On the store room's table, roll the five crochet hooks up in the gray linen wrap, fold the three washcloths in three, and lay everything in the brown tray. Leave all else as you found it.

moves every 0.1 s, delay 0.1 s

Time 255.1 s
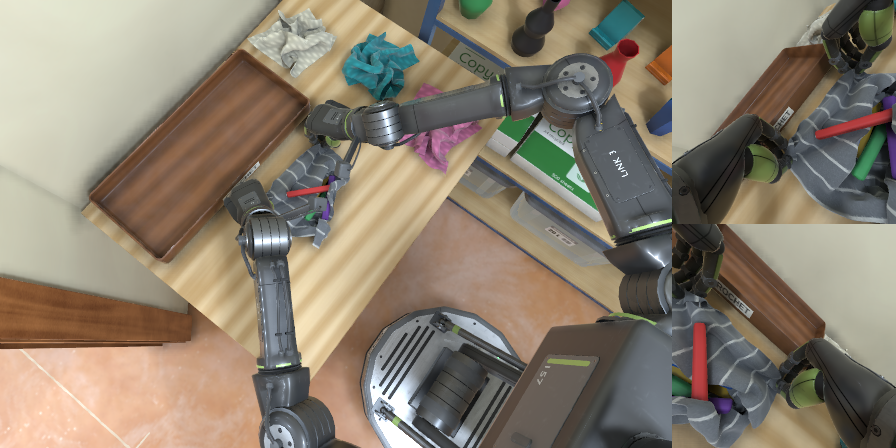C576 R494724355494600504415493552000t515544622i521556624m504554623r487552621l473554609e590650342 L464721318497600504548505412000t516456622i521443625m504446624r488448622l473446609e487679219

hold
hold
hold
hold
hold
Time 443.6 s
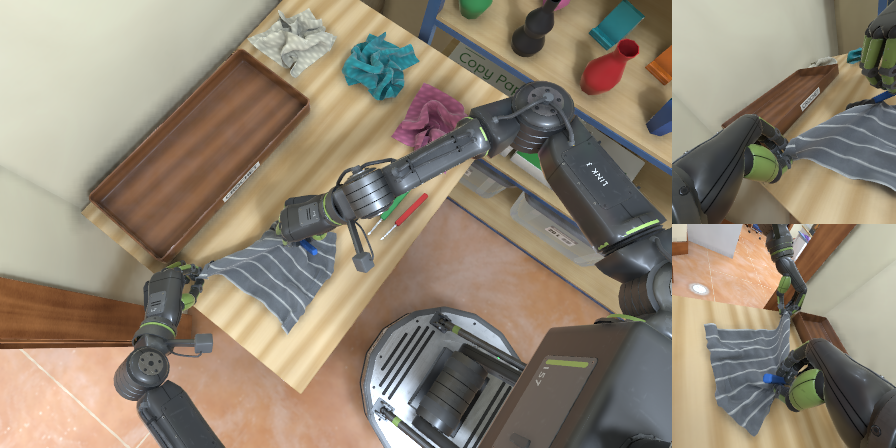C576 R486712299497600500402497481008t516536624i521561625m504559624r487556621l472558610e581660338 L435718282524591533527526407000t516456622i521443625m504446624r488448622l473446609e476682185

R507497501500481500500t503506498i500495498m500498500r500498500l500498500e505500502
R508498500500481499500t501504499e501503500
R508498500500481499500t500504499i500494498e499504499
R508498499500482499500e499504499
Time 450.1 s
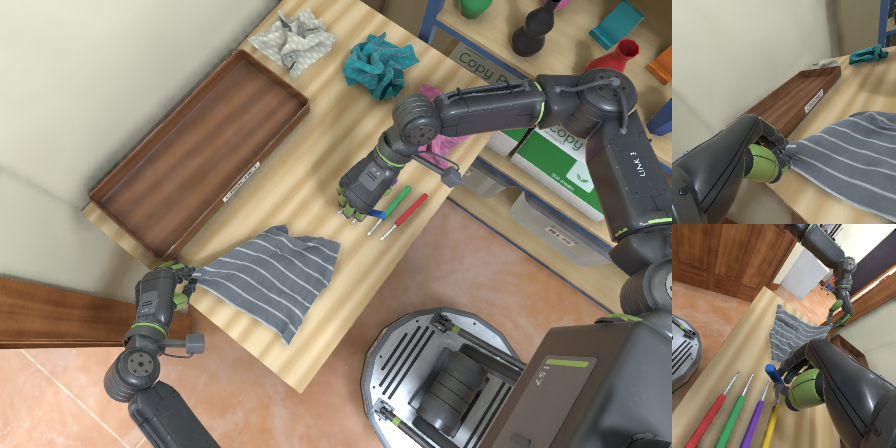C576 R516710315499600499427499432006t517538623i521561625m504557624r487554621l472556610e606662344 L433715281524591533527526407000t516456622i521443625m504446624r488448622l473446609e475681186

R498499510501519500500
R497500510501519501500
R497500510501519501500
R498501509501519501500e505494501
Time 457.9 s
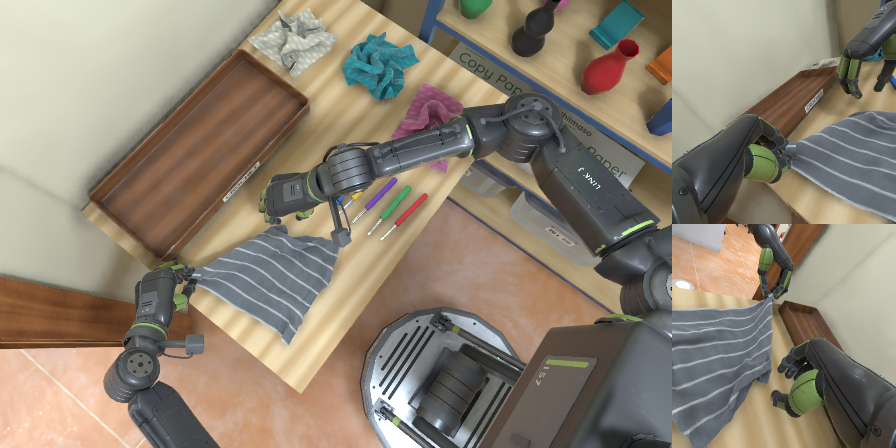C576 R478715311495600500400495493027t515526624i521568625m504567625r487569621l473570610e578666335 L432716281524591533527526407000t516456622i521443625m504446624r488448622l473446609e475680186

R501500501500503500500t500501500r500499500
R502502503500507500500m500499500r500498500l500498500
R502504504500510500500t500505499i500498499m500498499
R503505504500512500500t500502500i500497500m500498500r500497500l500497500
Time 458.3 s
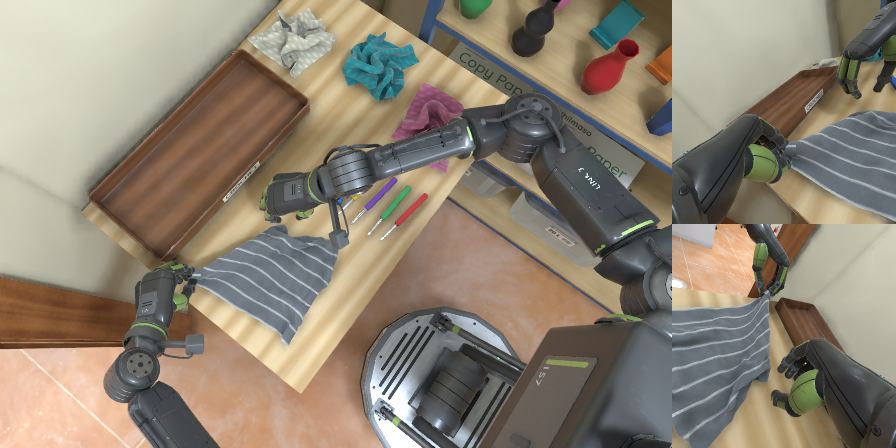C576 R478716312495600500400495500026t515527624i521568625m504567625r487568621l473570610e578666335 L432716281524591533527526407000t516456622i521443625m504446624r488448622l473446609e475680186

R502507503500513500500t500503500i500499500m500499500e496501498
R501508503500515500500i500498501m500498501r500497500l500498500
R500509502500516500500i499500500m500499500
R500511500500516500500t500505499i500497499m500498499l500498500
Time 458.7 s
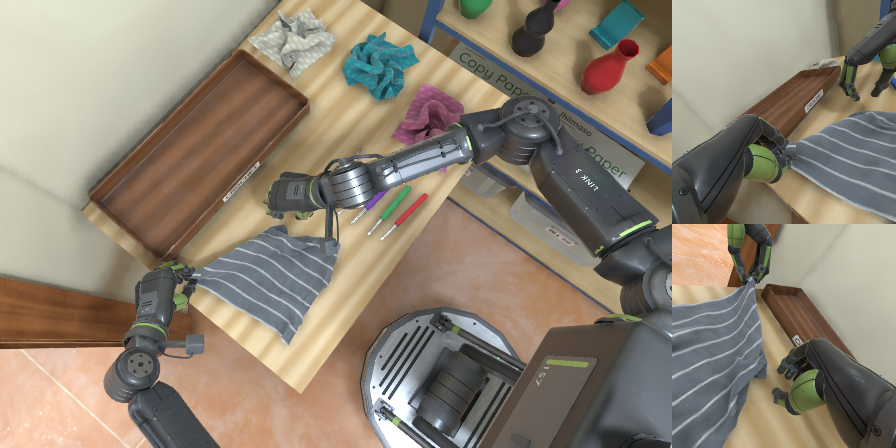C576 R478720314495600501403495524020t515530624i521565625m504565626r487564621l473567610e577668334 L432716281524591533527526407000t516456622i521443625m504446624r488448622l473446609e475680186

R499511497500515500500t500501500i500499500
R497511495500514500500t500504499i500497499m500498499
R495509492500510500500t500505499i500497500m500498500
R495507490500506500500t500499500i500501500m500501500
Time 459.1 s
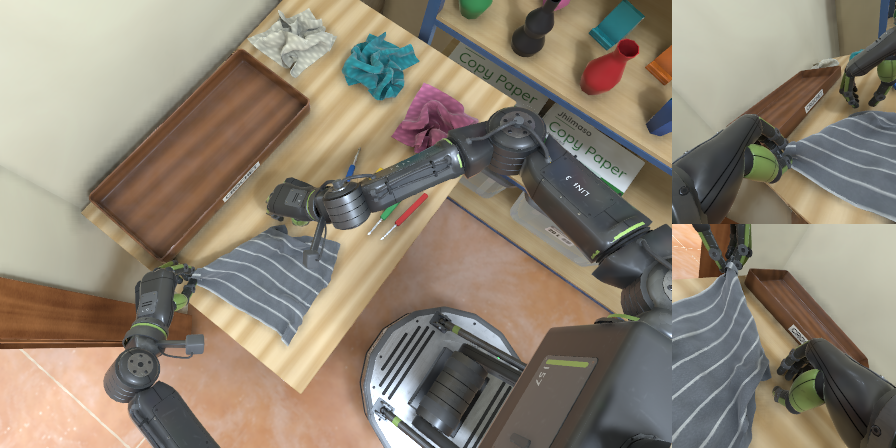C576 R477726312496600501409495542014t515534623i521563625m504563624r487564621l473565610e573672331 L432716281524591533527526407000t516456622i521443625m504446624r488448622l473446609e475680186

R495503490t500502500i500499500m501500500
R495502491t500496502i500501501m500501501
R497503494t500497501
R499504497
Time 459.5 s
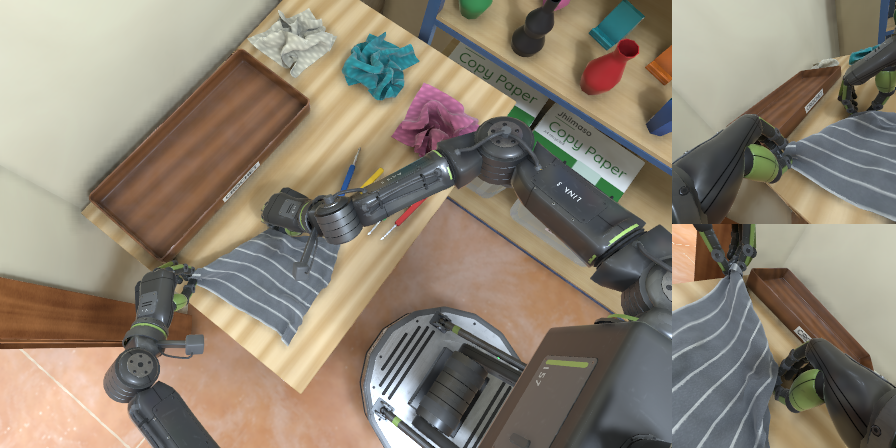C576 R475727309496600502410495544015t515533624i521563625m504563625r487564621l473565610e570673328 L432716281524591533527526407000t516456622i521443625m504446624r488448622l473446609e475680186

R500503499
hold
hold
Ri500499500m500499500r500495500l500496500
R502501500501500500500t501505499i500496499m500498499r500493500l500494500
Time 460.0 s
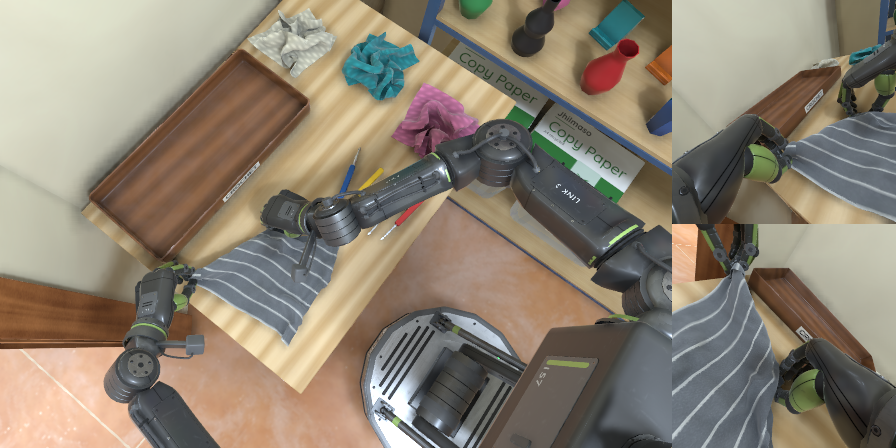C576 R474728308496600502410495544017t514531624i521563626m504564626r487564621l473565610e569674328 L432716281524591533527526407000t516456622i521443625m504446624r488448622l473446609e475680186

R502501500501500501500t502511497i500493498m500497499
R502501500501500502500t502514496i500492498m500496499
R502501500501500502500l500498500
R501499500501500502500t500506498m500497499r500499500
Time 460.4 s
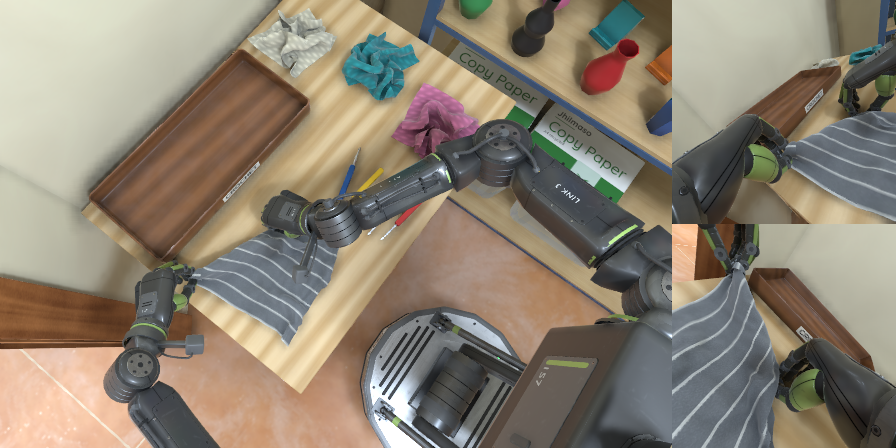C576 R474728308495600503410494544004t516540622i521557624m504561625r487557621l473560610e570674328 L432716281524591533527526407000t516456622i521443625m504446624r488448622l473446609e475680187

Rt500503499i500498499r500498500l500498500
Ri500497499m500498499
Rt500503499l500498500
hold
Rr500499500
hold
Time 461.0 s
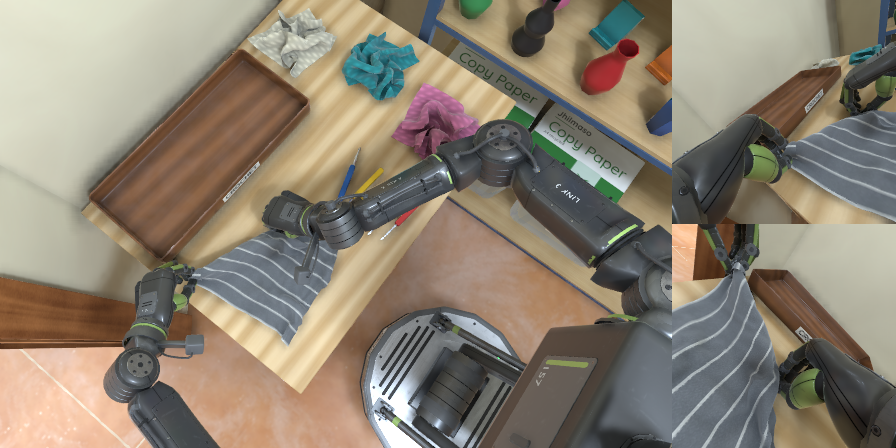C576 R474728308493600504411492544000t516545620i521555624m504557623r487555621l473556610e570675328 L432716281524591533527526407000t516456622i521443625m504446624r488448622l473446609e475680186

hold
R502497501500499500500i499497499m500499500
R502495502500498500500
R502492503500497500500
R502491504500496500500t501503499
R502490505500495500500r500499500l500499500e503491505
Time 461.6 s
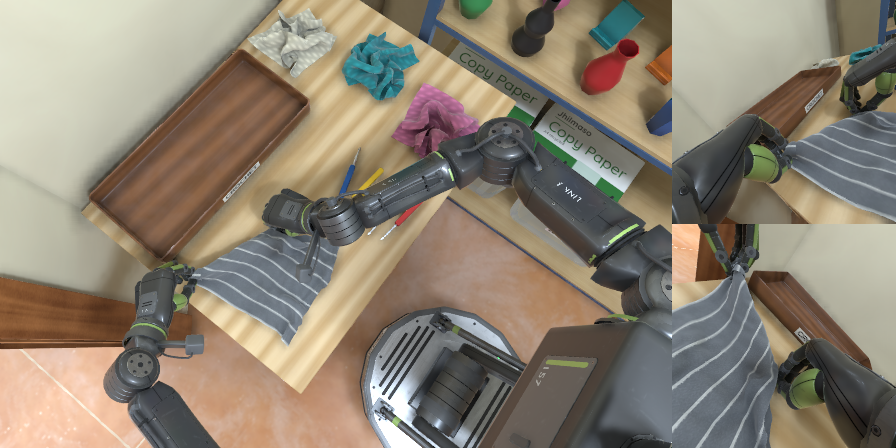C576 R474727309493600503409492542000t515545620i520555624m504556623r487554621l473556610e571674329 L432716281524591533527526407000t516456622i521443625m504446624r488448622l473446609e475680186

R502490505500495500500
R501490505500495500500t500495504i501500502m500499502r500495500l500494500
R502491505500496500500r500497500l500497500
R502492504500497500500t500496503i500498501m500498501
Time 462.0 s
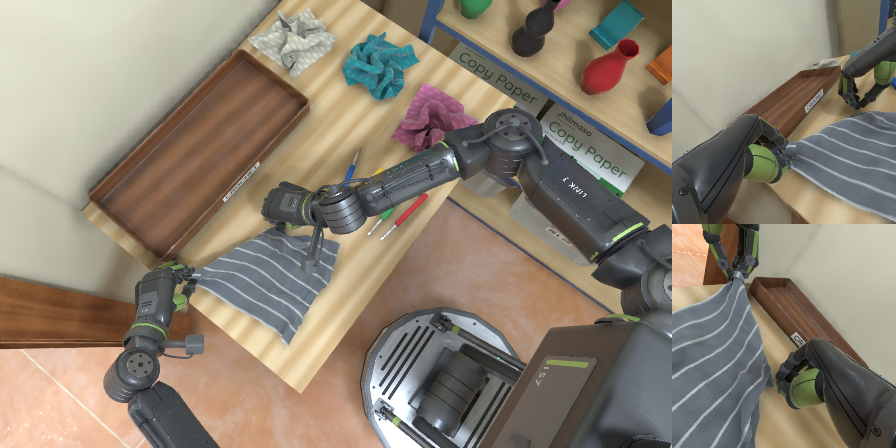C576 R475723312493600503406493534000t515543622i521555625m504556625r487552622l472553610e573670331 L432716281524591533527526407000t516456622i521443625m504446624r488448622l473446609e475680186

R502493502499497500500t500502501i500495500m500495500
R501496501t500503499i500497499m500499500
Rt501509497i500494498m500498499
Rt501515495i499491497m501497499
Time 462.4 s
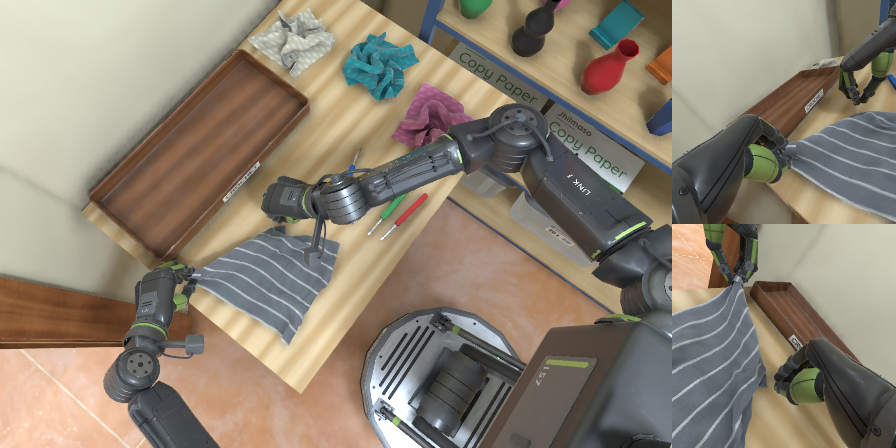C576 R475721312493600502405493531000t515541624i521553626m504552625r487551621l473553610e574669332 L432716281524591533527526407000t516456622i521443625m504446624r488448622l473446609e475680186

R501499500t501508497i499494498m500497499
R503497501499500501500t501502500i499496499m500499500 L503494500
R505494502498501502500 L506487500500499500500
R508492504497502502500t501501500i500498499m500501500r500501500l500501500 L508481500501498500500
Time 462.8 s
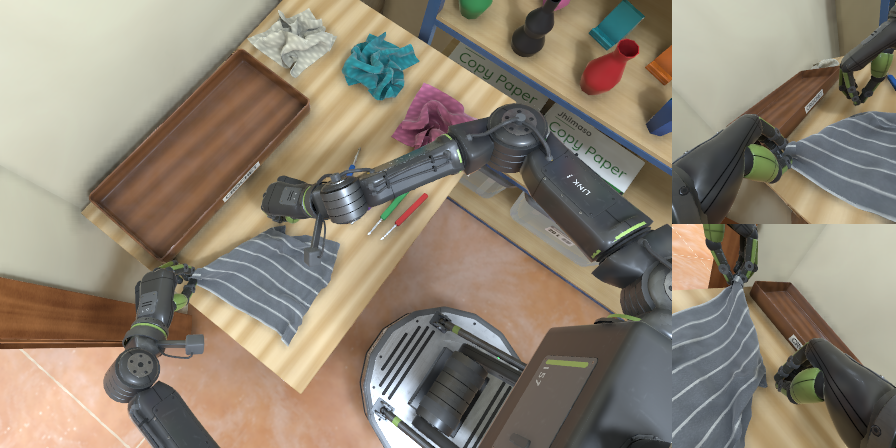C576 R475720313492600501405492532000t514543624i521552626m504551625r487551621l473553610e575669333 L433714281524591533527526407000t516456622i521443625m504446624r488448622l473446609e475680185

R509490505496502503500t501499500i500500499m500502500r500503500l500503500 L509478500501498500500
R509489505495502503500t501493500i500506499m500507500r500508500l499508500 L510475500501498500500
R510488505495502504500t500496500i500503499m500503500r500505500l500504500 L511473500501497500500
R511488506494503504500t500492500i500507500m500507500r500508500l500506499 L512471500501497499500
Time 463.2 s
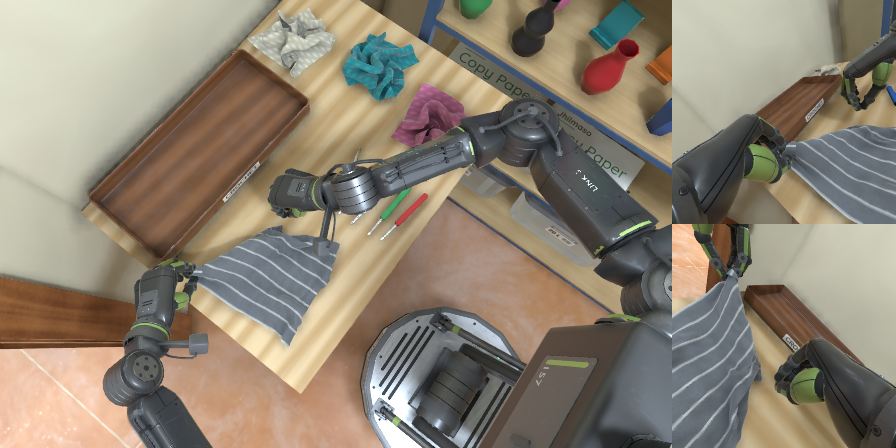C576 R478716315488599495407491535001t515539624i521555625m504555625r487555621l472558610e581669336 L436705282523591535530527409000t516456622i521443625m504446624r488448622l473446609e474678180

R512487506493503505500t500495500i500504500m500504500r500504500 L513468500501497499500
R512486504492503505500t500493500i500506500m500506500r500506500l500507500 L514466500502497500500
R512486503491503505500t500496500r500503500l500505500 L515465501502497500500
R510486501490503506500t500495500i500505500m500505500r500505500l500506500 L515465500502496500500e495485494
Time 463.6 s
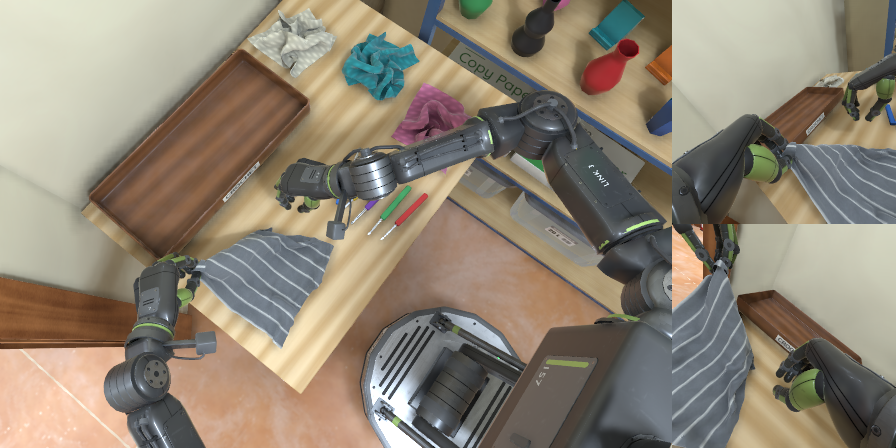C576 R483711316481597485409488540014t515532624i521561625m504561625r487562621l473564609e589669339 L442692282522590538535529411000t516456622i521443625m504446624r488448622l473446609e473674176

R509485499490503507500 L516464500502496500500
R509486497489503507500t500495500i500505500m500505500r500505500l500505500 L516464500502497500500
R509487497488503507500 L516464501502497500500
R508487497488503507500t500495500i500504500m500504500r500504500l500504500 L515464500502496500500
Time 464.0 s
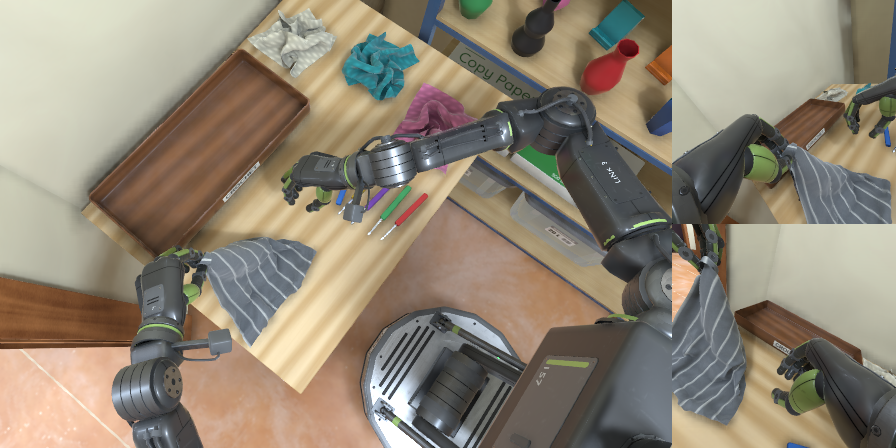C576 R486706316472592474412486546022t515528624i521565625m504566625r487566621l473568609e595670340 L447679282520589541539531413000t516456622i521443625m504446624r488448622l473446609e471669174

R508488496488503506500t500496500i500504500m500503500r500504500l500503500 L516465500502496500500
R508489496489503506500t500496500m500503500l500503500e514501502 L516467500502497500500
R508490497489502506500t500496500i500504500m500504500r500503500l500503500 L515468500502497500500
R507491497489502506500 L514469500501497500500
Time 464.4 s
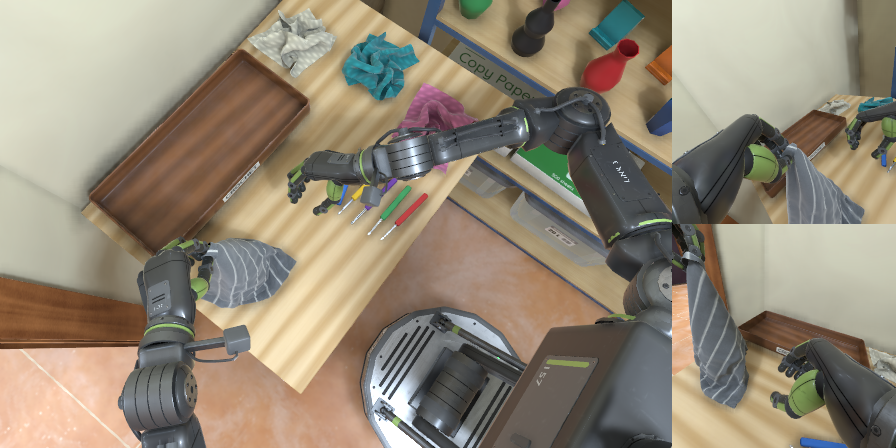C576 R488701314462583460416486552031t515523624i521570625m504570625r487571621l473573609e601672341 L453664282518588545544534417000t516456622i521443625m504446624r488448622l473446609e470664173

R507493497490502506500i500503500r500503500l500503500 L513471500501497500500
R506493497491501505500 L512474500502498501500
R506494497492501504500t500498500m500501500 L512477500502498501500
R505495498493501504500 L510480500501498500500e499489502
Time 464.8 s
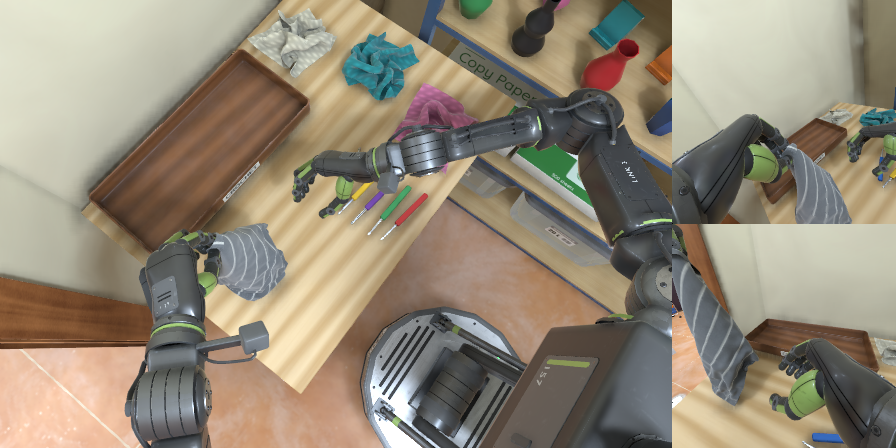C576 R491697312453572448418488557038t515521624i521574625m504573625r487574621l473576609e608673342 L459651283515587548547536420000t516456622i521443625m504446624r488448622l473446609e469658175

R504496498495501503500 L508483500501498500500
R502497498497501502500 L505490499
R501498498
L501498499
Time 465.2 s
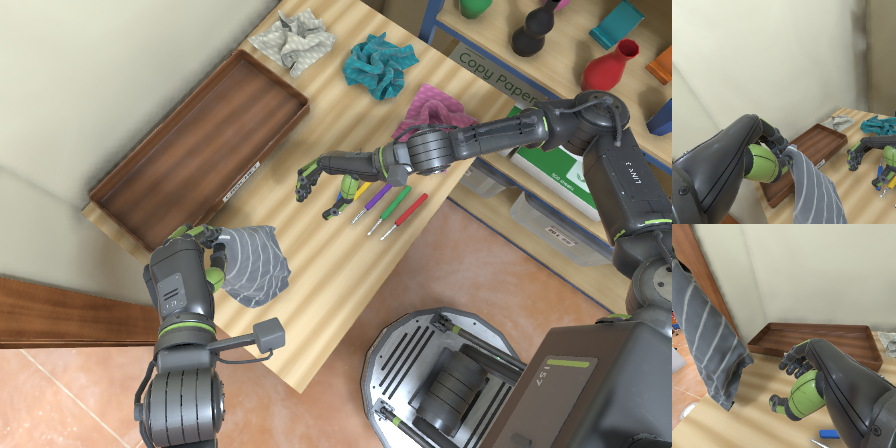C576 R492696312450566444420489559040t514519624i521574625m504574625r487575621l473576609e610675341 L462645283514586549549537421000t516456622i521443625m504446624r488448622l473446609e469655175

hold
hold
hold
hold
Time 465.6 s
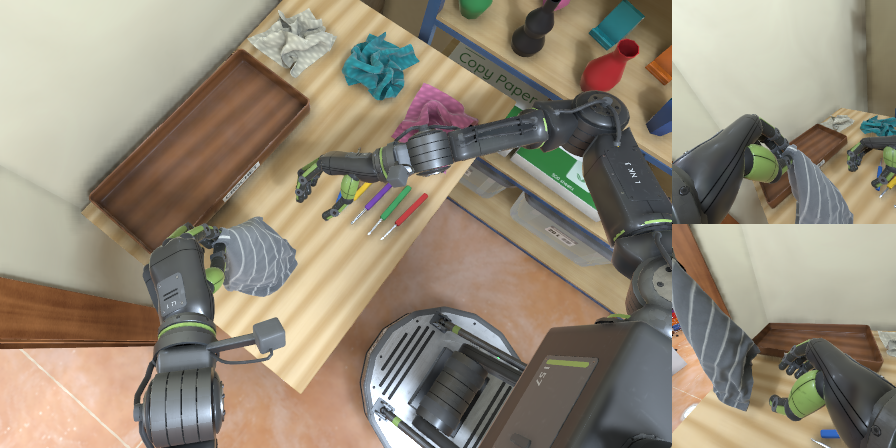C576 R492696311450566444420489559040t514519624i521574625m504574625r487575621l473576609e610675341 L462645283514586549549537421000t516456622i521443625m504446624r488448622l473446609e469655175

hold
hold
hold
hold
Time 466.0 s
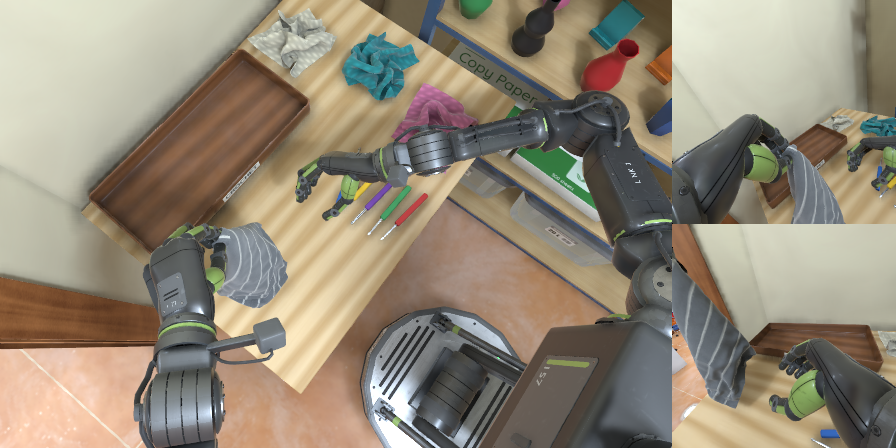C576 R492696311450566444420489559040t514519624i521574625m504574625r487575621l473576609e610675341 L462645283514586549549537421000t516456622i521443625m504446624r488448622l473446609e469655175

hold
hold
hold
hold
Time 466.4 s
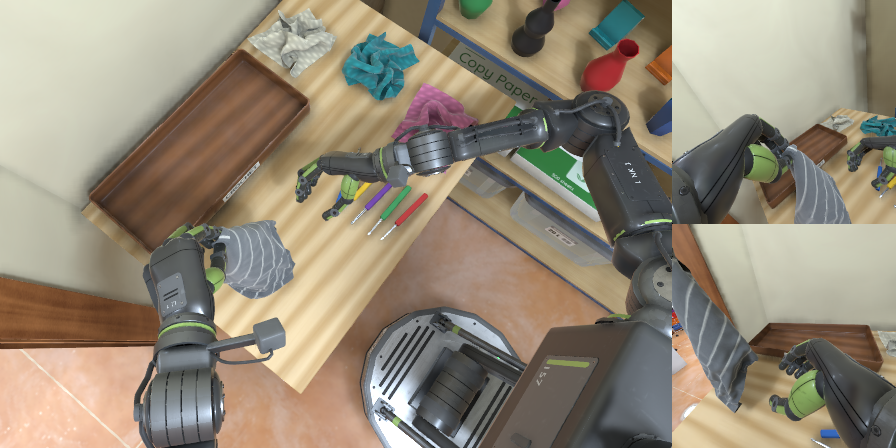C576 R492696311450566444420489559040t514519624i521574625m504574625r487575621l473576609e610675341 L462645283514586549549537421000t516456622i521443625m504446624r488448622l473446609e469655175

hold
hold
hold
hold
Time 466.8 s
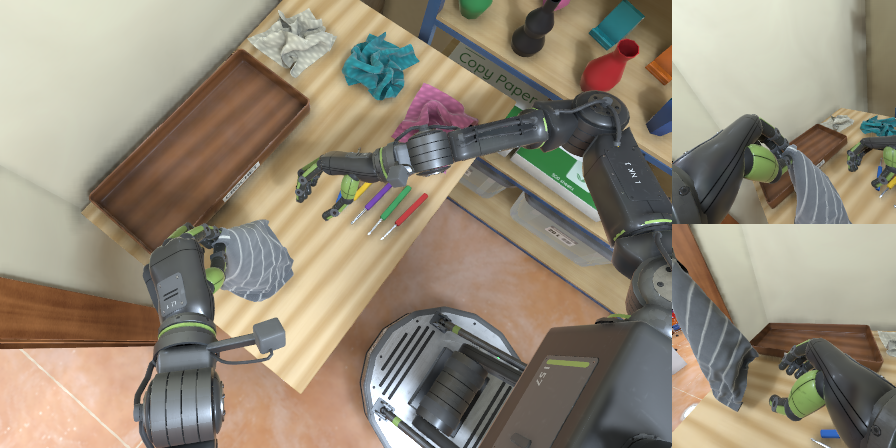C576 R492696311450566444420489559040t514519624i521574625m504574625r487575621l473576609e610675341 L462645283514586549549537421000t516456622i521443625m504446624r488448622l473446609e469655175

hold
hold
hold
hold
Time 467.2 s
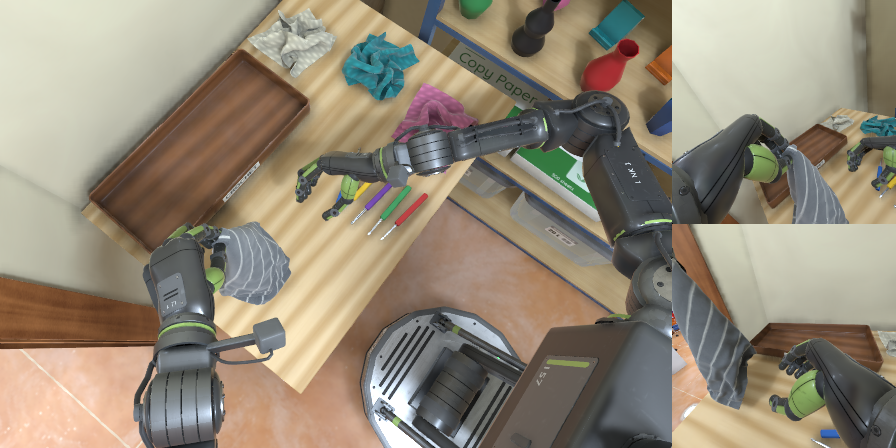C576 R492696311450566444420489559040t514519624i521574625m504574625r487575621l473576609e610675341 L462645283514586549549537421000t516456622i521443625m504446624r488448622l473446609e469655175

hold
hold
hold
hold
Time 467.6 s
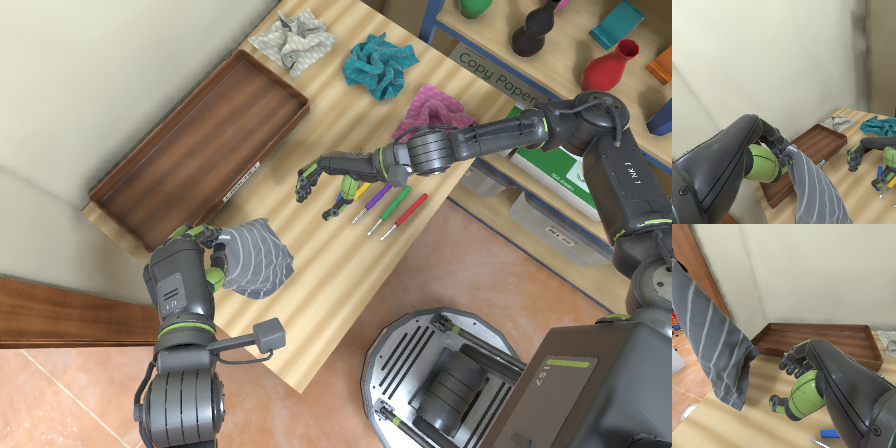C576 R492696311450566444420489559040t514519624i521574625m504574625r487575621l473576609e610675341 L462645283514586549549537421000t516456622i521443625m504446624r488448622l473446609e469655175

hold
hold
hold
hold
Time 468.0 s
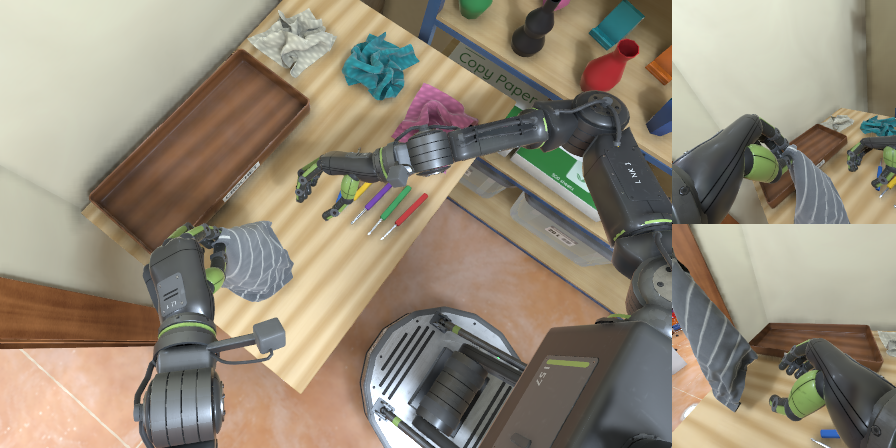C576 R492696311450566444420489559040t514519624i521574625m504574625r487575621l473576609e610675341 L462645283514586549549537421000t516456622i521443625m504446624r488448622l473446609e469655175

hold
hold
hold
hold
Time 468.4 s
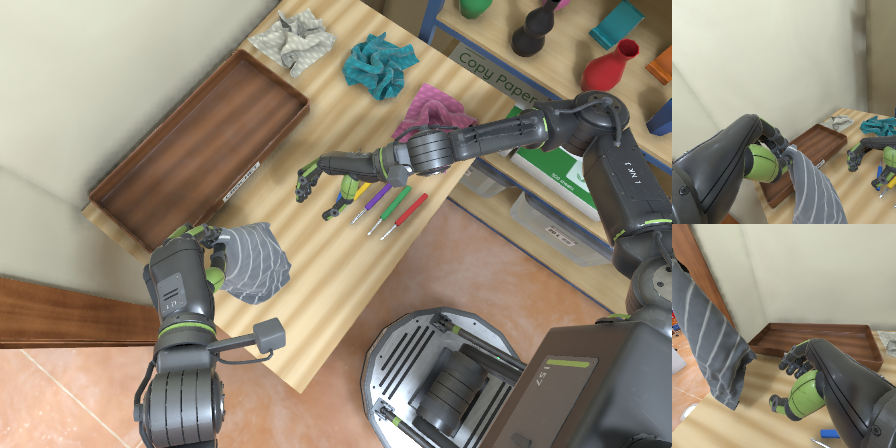C576 R492696311450566444420489559040t514519624i521574625m504574625r487575621l473576609e610675341 L462645283514586549549537421000t516456622i521443625m504446624r488448622l473446609e469655175

hold
hold
hold
hold
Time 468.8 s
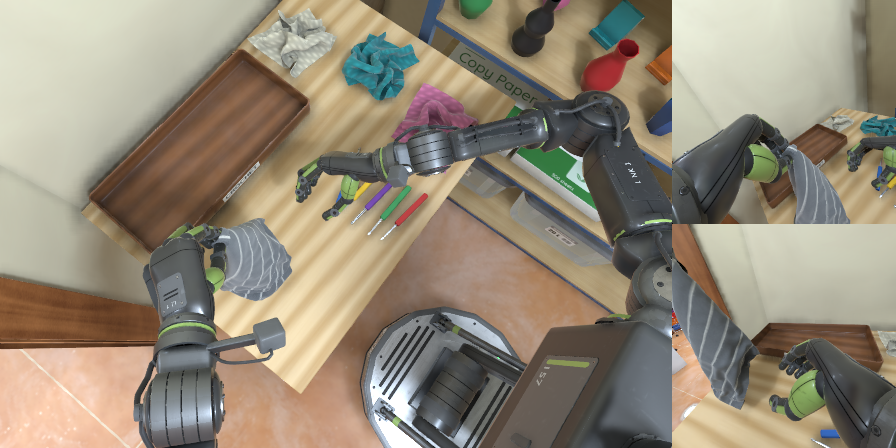C576 R492696311450566444420489559040t514519624i521574625m504574625r487575621l473576609e610675341 L462645283514586549549537421000t516456622i521443625m504446624r488448622l473446609e469655175

hold
hold
hold
hold
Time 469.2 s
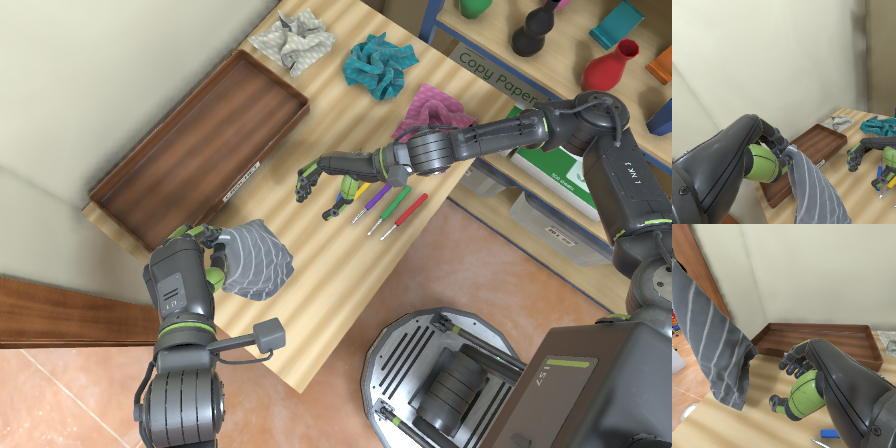C576 R492696311450566444420489559040t514519624i521574625m504574625r487575621l473576609e610675341 L462645283514586549549537421000t516456622i521443625m504446624r488448622l473446609e469655175

hold
hold
hold
hold
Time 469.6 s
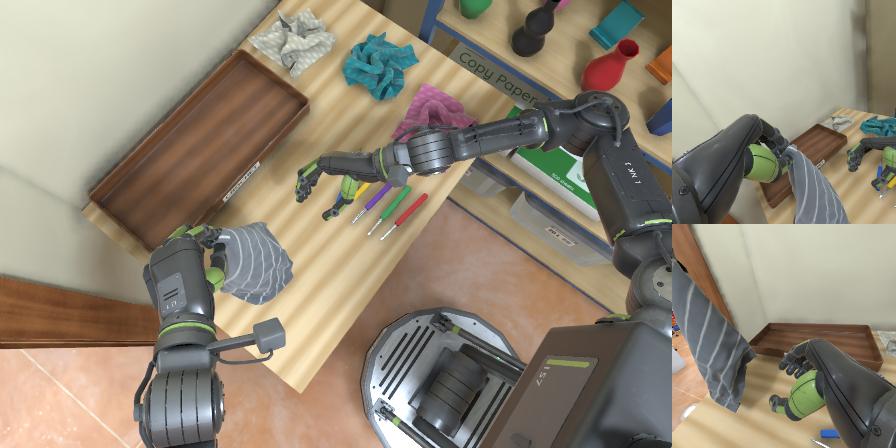C576 R492696311450566444420489559040t514519624i521574625m504574625r487575621l473576609e610675341 L462645283514586549549537421000t516456622i521443625m504446624r488448622l473446609e469655175

hold
hold
hold
hold
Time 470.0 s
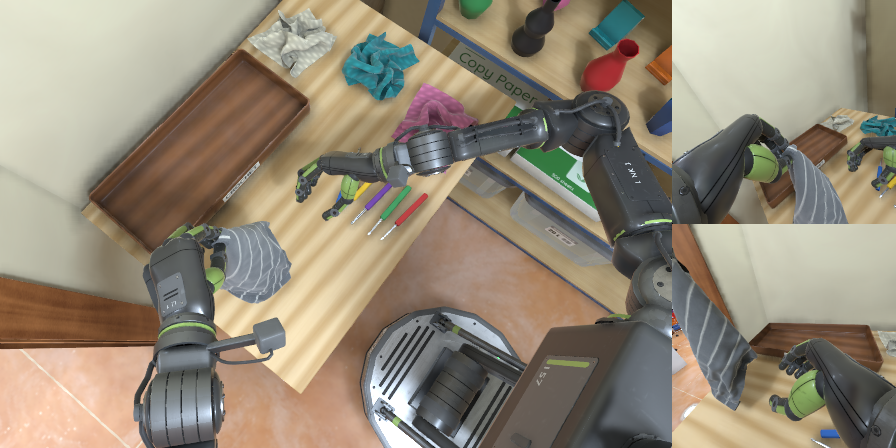C576 R492696311450566444420489559040t514519624i521574625m504574625r487575621l473576609e610675341 L462645283514586549549537421000t516456622i521443625m504446624r488448622l473446609e469655175

hold
hold
hold
hold
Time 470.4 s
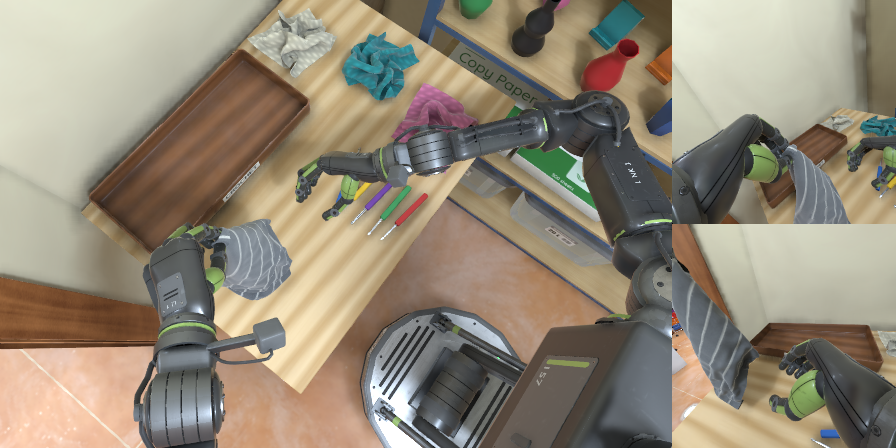C576 R492696311450566444420489559040t514519624i521574625m504574625r487575621l473576609e610675341 L462645283514586549549537421000t516456622i521443625m504446624r488448622l473446609e469655175

hold
hold
hold
hold
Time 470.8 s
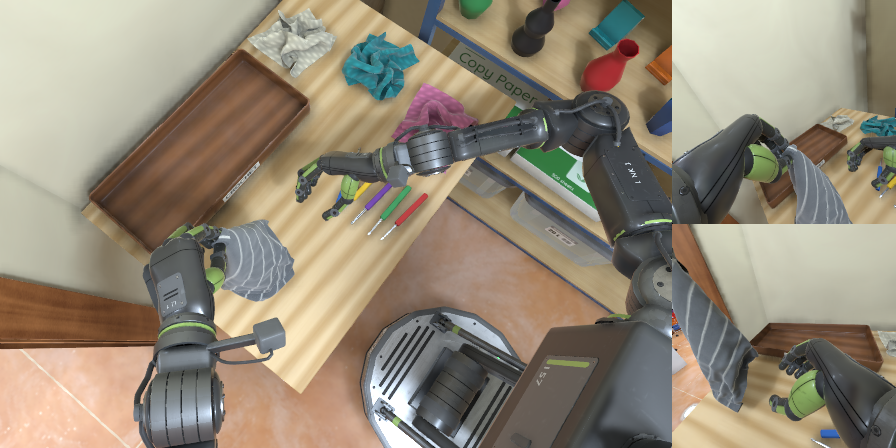C576 R492696311450566444420489559040t514519624i521574625m504574625r487575621l473576609e610675341 L462645283514586549549537421000t516456622i521443625m504446624r488448622l473446609e469655175

hold
hold
hold
hold
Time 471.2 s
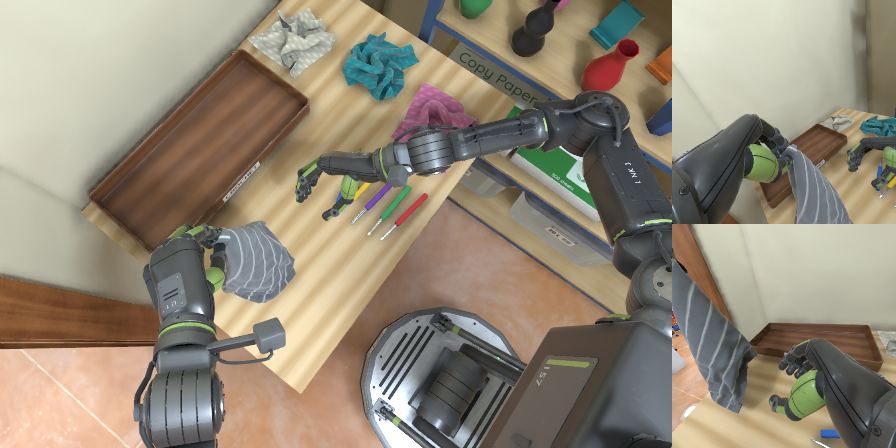C576 R492696311450566444420489559040t514519624i521574625m504574625r487575621l473576609e610675341 L462645283514586549549537421000t516456622i521443625m504446624r488448622l473446609e469655175

hold
hold
hold
hold
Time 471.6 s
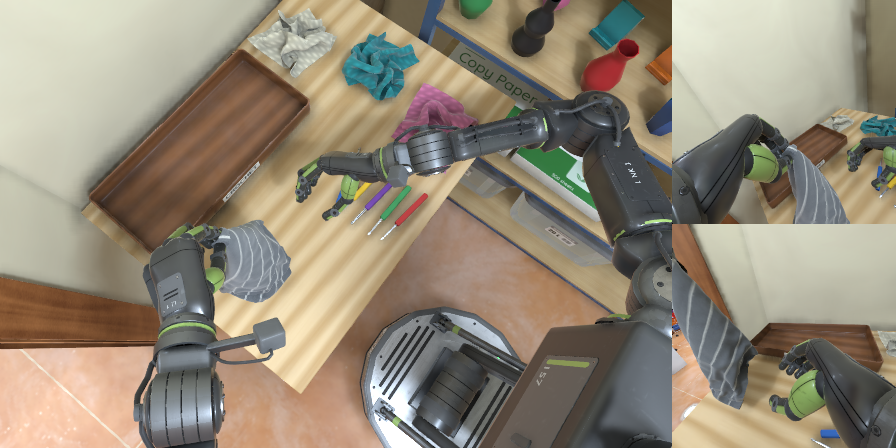C576 R492696311450566444420489559040t514519624i521574625m504574625r487575621l473576609e610675341 L462645283514586549549537421000t516456622i521443625m504446624r488448622l473446609e469655175

hold
hold
hold
hold
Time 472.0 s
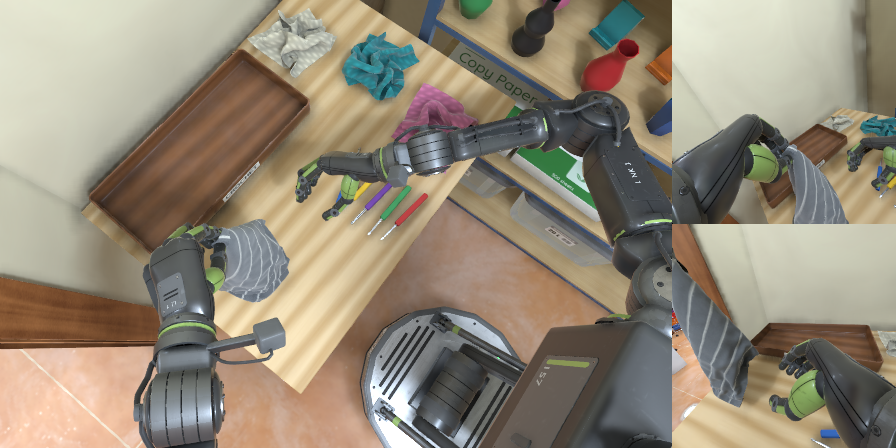C576 R492696311450566444420489559040t514519624i521574625m504574625r487575621l473576609e610675341 L462645283514586549549537421000t516456622i521443625m504446624r488448622l473446609e469655175

hold
hold
hold
hold
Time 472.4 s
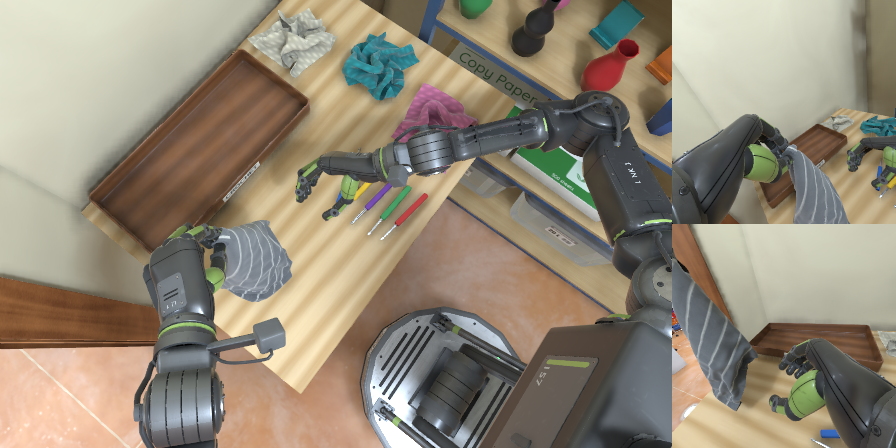C576 R492696311450566444420489559040t514519624i521574625m504574625r487575621l473576609e610675341 L462645283514586549549537421000t516456622i521443625m504446624r488448622l473446609e469655175

hold
hold
hold
hold
hold
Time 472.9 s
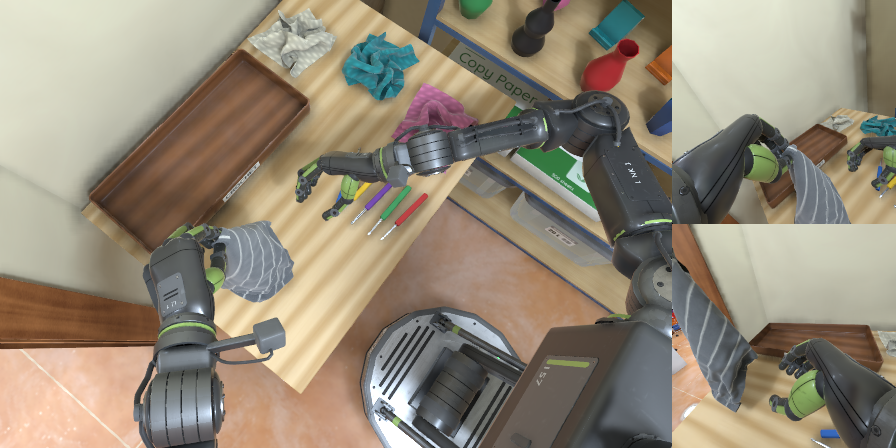C576 R492696311450566444420489559040t514519624i521574625m504574625r487575621l473576609e610675341 L462645283514586549549537421000t516456622i521443625m504446624r488448622l473446609e469655175

hold
hold
hold
hold
